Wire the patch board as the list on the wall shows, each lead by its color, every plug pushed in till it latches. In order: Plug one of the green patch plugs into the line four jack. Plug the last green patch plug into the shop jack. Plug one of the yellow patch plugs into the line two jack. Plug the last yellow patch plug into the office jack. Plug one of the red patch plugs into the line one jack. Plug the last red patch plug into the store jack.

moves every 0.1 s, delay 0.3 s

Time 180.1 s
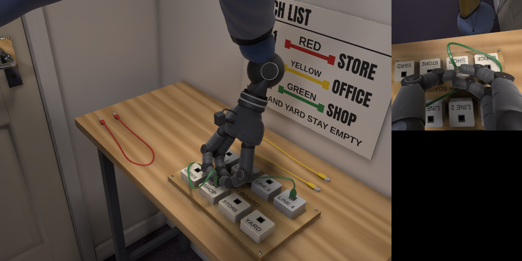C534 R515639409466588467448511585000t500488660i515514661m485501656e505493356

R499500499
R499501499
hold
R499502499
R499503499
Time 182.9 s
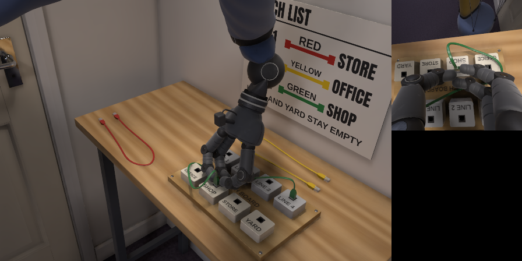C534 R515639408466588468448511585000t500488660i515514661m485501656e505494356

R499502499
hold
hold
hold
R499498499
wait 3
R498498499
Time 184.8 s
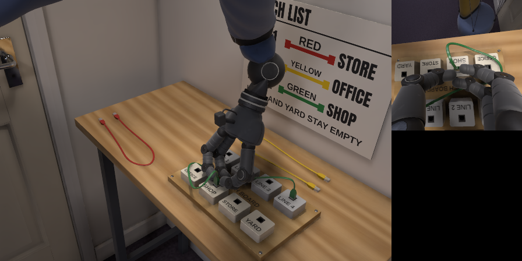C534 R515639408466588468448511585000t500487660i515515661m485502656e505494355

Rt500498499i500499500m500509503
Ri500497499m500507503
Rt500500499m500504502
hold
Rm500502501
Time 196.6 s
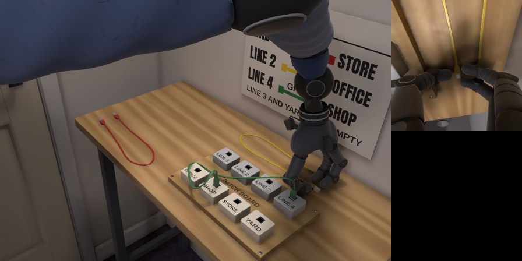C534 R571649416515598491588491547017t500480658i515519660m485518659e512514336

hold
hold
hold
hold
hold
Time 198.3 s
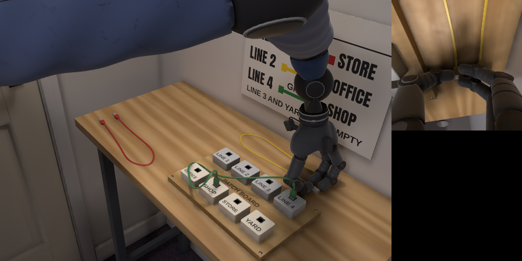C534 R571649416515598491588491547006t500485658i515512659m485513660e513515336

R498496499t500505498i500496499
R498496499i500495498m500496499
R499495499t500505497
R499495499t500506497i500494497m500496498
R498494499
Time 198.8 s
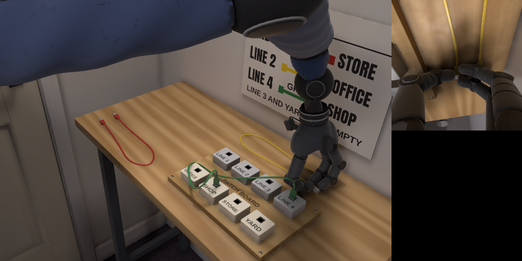C534 R571648416515598491588491547005t500485658i515513660m485512660e512514336

R498494499
R499492499
R499491499
R498489499
R498489498
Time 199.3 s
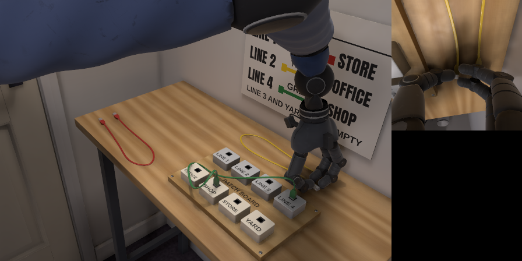C534 R571646416515598491588490547004t500485659i515513660m485512660e512513336

R499492498
R499496499
hold
hold
hold
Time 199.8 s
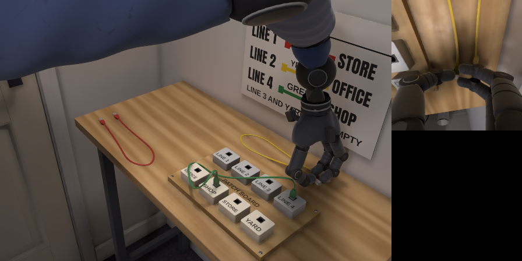C534 R571642416515598491588490547004t500485659i515513660m485512660e512511335

hold
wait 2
R495494503i500493497m500497499
R490490508
R485486513500499501500
R481485517501498502500
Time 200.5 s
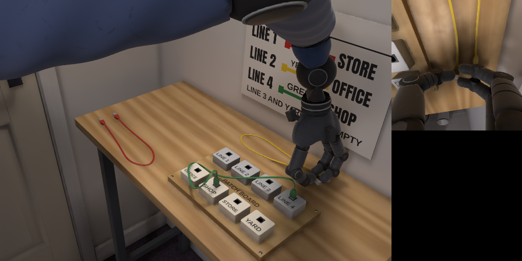C534 R570642416515598491588491547004t500485659i515513660m485512660e511511336

R476487522501497502500t500505497m500498499e498493514
R472491525502496503500
R470493527502496504500i500494496
R470495526502496504500t500506497i500493496
R471496526502496504500m500497499
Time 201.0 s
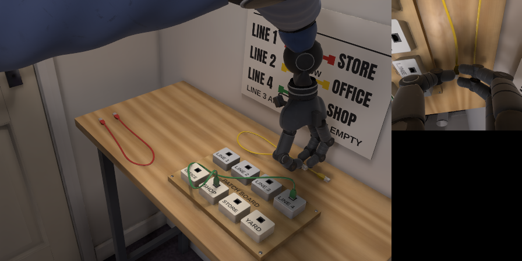C534 R559636428513599493586492550004t500485659i515512661m485512660e510507340

R471496526503495504500
R471496525503495504500
R470497523502496504500t500506496
R469498520502496504500
R468498518502497504500
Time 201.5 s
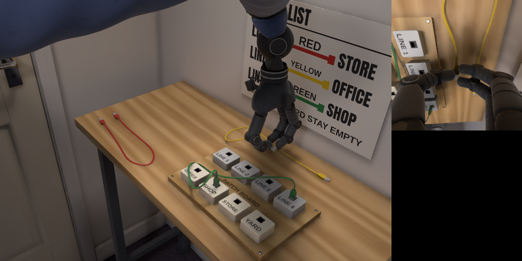C534 R545635441507600497582496557004t500485659i515512660m485511660e510505348

R468498512502497503500
R468499506501497502500
R470500497501499502500e501502496
R472501490
R477501487
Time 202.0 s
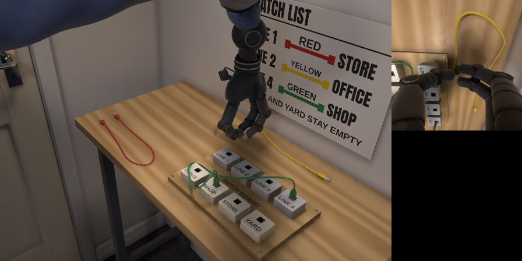C534 R526635452501600499578499563004t500485659i515512660m485511660e509504353

R481501488
R486501491
R490500494
hold
R498498498
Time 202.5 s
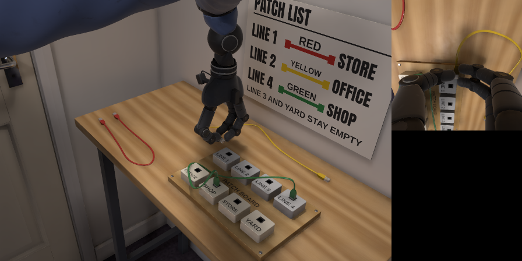C534 R515637446500600500578500563004t500485659i515512660m485511660e510506346

hold
hold
hold
hold
hold
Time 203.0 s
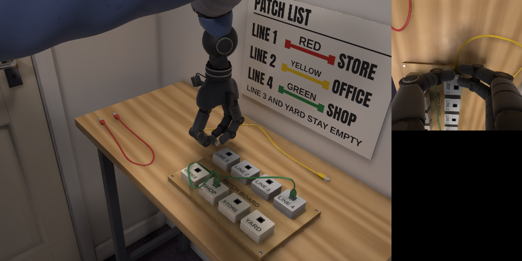C534 R514637445500600500578500563004t500485659i515512660m485511660e510506346

R499499499
R499500498
R499501496
R499502496
R499502497
R499501498
R499500499
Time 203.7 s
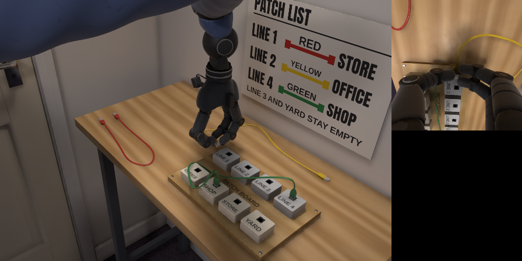C534 R514638445500600500578500563004t500485659i515512660m485511660e510507345

R498500499
R498500499i500492495m500498499
R499500499
R499500500
R499500500
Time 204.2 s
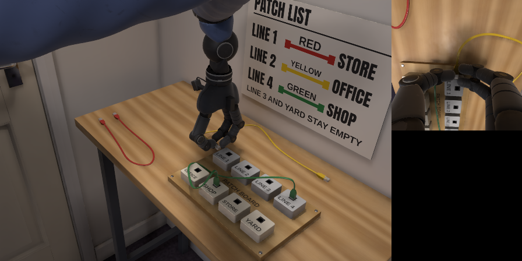C534 R514639444500600500578500563004t500485659i515512660m485511660e511508345

hold
R499499499
hold
R499498499
hold
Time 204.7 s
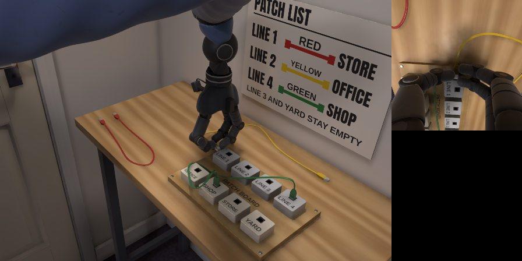C534 R514640444500600500578500563004t500485659i515512660m485511660e511508345

hold
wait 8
R499499499
R499499498
Rm500499500
hold
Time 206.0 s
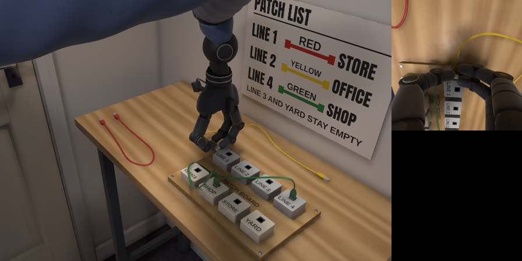C534 R514640444500600500578500563004t500485659i515512660m485511660e511508345

hold
R500498499
R500498498
R499497498
R499495498
R500495498
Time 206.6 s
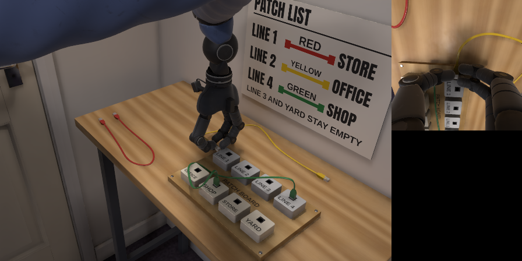C534 R514640444500600500578500563004t500485659i515512660m485511660e511508345

R500495497
R501495496
R501494496
R501494496
R501495496i500493496m500497498
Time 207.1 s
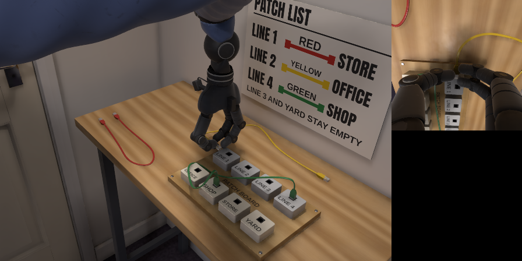C534 R515638443500600500578500563004t500485659i515512660m485511661e511508343

R501496496
R501496497
hold
hold
hold
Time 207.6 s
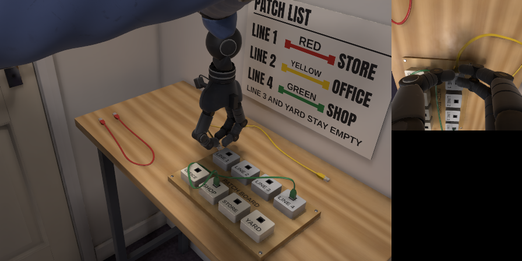C534 R516636442500600500578500563003t500485659i515512660m485509659e511508341

hold
hold
hold
R499498499
R497498501
R496498502
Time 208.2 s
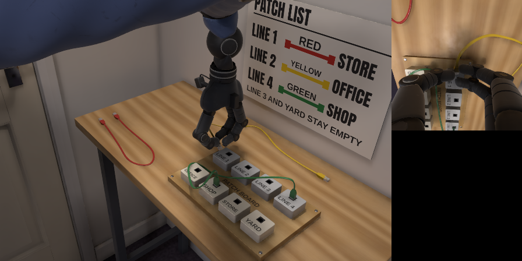C534 R516636442500600500578500562003t500485659i515512660m485508659e511508341

R496499503500501500500
R496500504501502500500
R497502502501502500500
R499504499500502500500
R500504499500502500500
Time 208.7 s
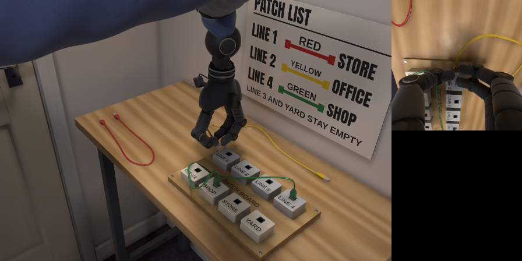C534 R515637444500600500579500561003t500485659i515512660m485508659e511507343

R499502499
R499500499
hold
hold
hold
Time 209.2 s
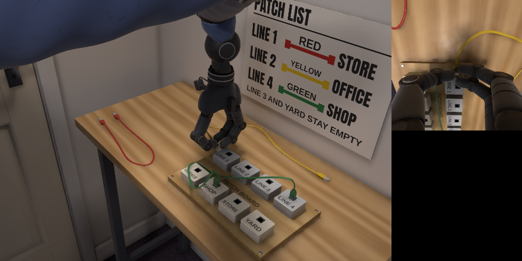C534 R515639444500600500581500559003t500485659i515512660m485508659e511509343

hold
hold
R499498498
hold
R499498498
hold
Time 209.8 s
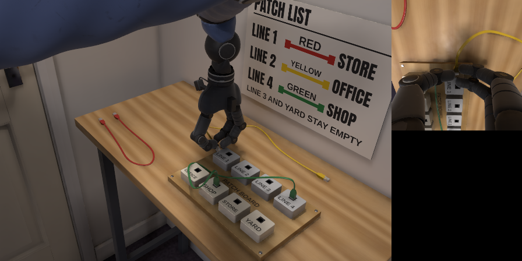C534 R515639443500600500581500559003t500485659i515512660m485508659e511509343

R500498498
R500497498
R500496497
R501495497
R501495496
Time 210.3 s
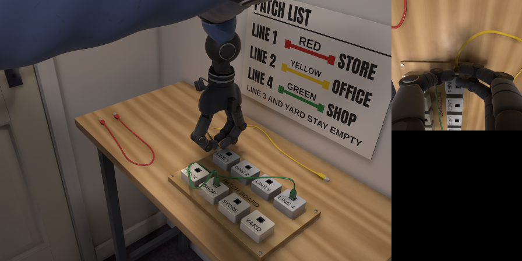C534 R515639443500600500581500559003t500485659i515512660m485508659e511509342

R501495497
R501495497
R501496496
R501497496
hold
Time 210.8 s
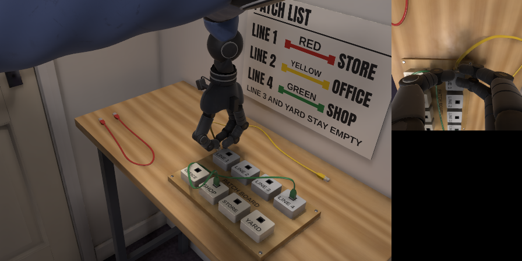C534 R516637442500600500581500559003t500486659i515512660m485508659e511509340

hold
hold
hold
hold
hold
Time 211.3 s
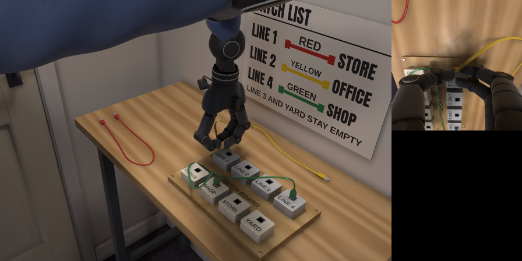C534 R517637441500600500581500559003t500485659i515512660m485508659e511510339

hold
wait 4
R499495499t500507496i500491495m500498499
R499491499t500511493i500488493m500495497
R499489498500497500500t500514491i500486491m500494496
R501489497501493501500i500485491m500494497
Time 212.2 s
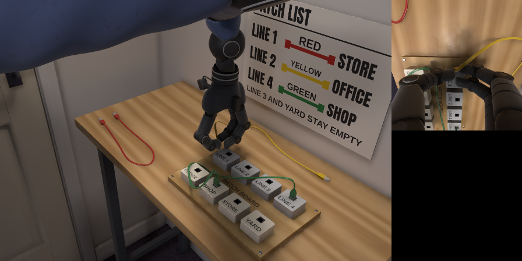C534 R517636441500600500581500559002t500485659i515512660m485508658e511509339

R504491494501487502500t500514491i500484491
R507496491501482502500
R508498490502480503500
R507498491502479504500
R507498491501477504500
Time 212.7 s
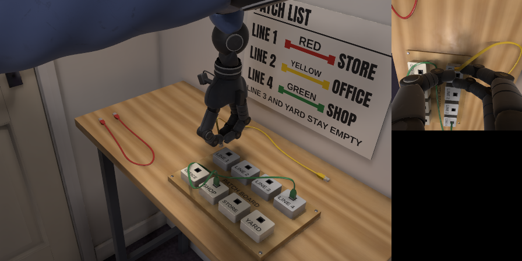C534 R519632438497600501568501573000t500487659i515514660m485501655e511509335

R507498491501477503500
R507498491500477503500
R507498492500477504500e497489511
R507498492500477504500
R506498492500477504500
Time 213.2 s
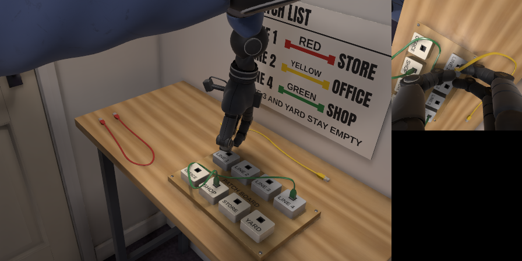C534 R524632434490599501531502595000t500487659i515514661m485502655e510507333

R507498492499477504500
R507498491499477504500
R507499491499477504500
R507500491498478503500
R508499491498480503500
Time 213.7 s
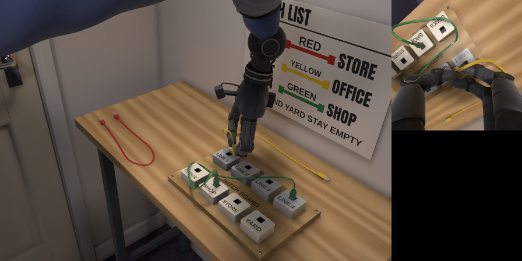C534 R528632429483598494486504599000t500487659i515514661m485502655e508499340

R507499491498482503500e493488528
R506500492498486501500e495492522
R504499494499491500500e498498515
Ri500482489e500501508
hold
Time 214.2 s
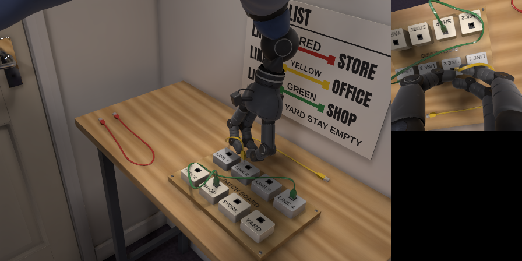C534 R532633425481597485454505588000t500487659i515514661m485502655e504492352

R499498498500500500500
hold
hold
hold
hold
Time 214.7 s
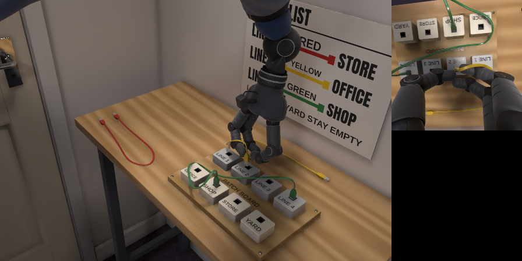C534 R533633424482597483449505586000t500487659i515514661m485502655e504491353

Rt500514491i500484493m500498499
hold
hold
hold
hold
hold
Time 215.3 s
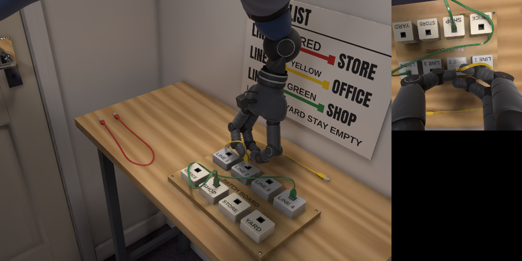C534 R533633424482597483449505586000t500488659i515514662m485502655e504491353

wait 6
R499499500502501502500
R500501499503502503500
R501502498505502504500
R502501499506502505500
R501500499505502505500
R500501500503502504500
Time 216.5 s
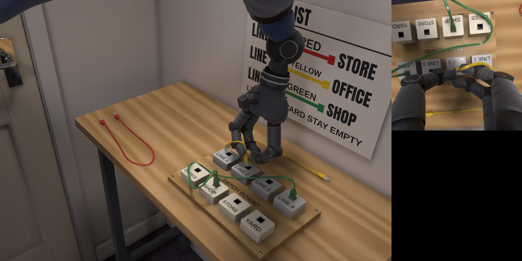C534 R533634424478597486450501587000t500488659i515514662m485502655e505494349

R499500500502501502500
hold
hold
hold
hold
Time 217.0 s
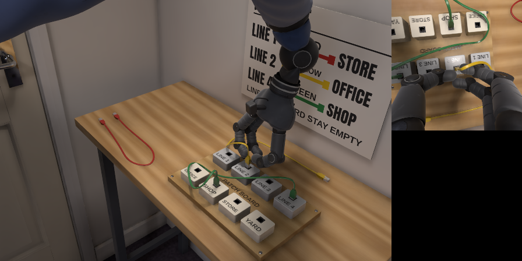C534 R534635424472596494453492588000t500488659i515514662m485502655e507498344

hold
hold
R499498499
hold
hold
hold
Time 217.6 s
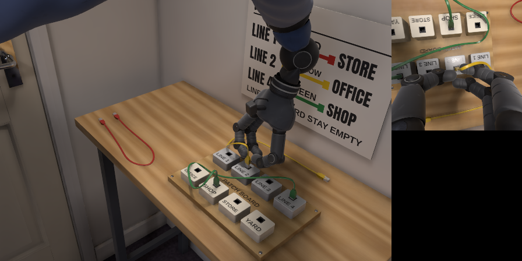C534 R534635424472596494453492588000t500488659i515514662m485502655e507498344

hold
hold
hold
Rt500514491i500482491m500497499
hold
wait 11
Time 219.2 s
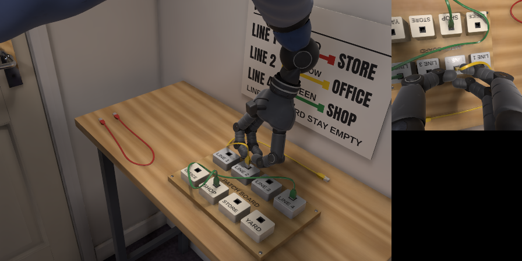C534 R534635424472596494453492588000t500489659i515515663m485501656e507498344

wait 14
R499499498
hold
R500498498
R500499498
hold
hold
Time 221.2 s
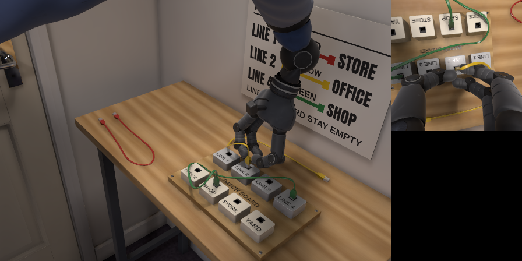C534 R534635424472596494453492588000t500489659i515515663m485501656e507498344

hold
R498498499
Ri500481489m500497498
R499499499
hold
hold
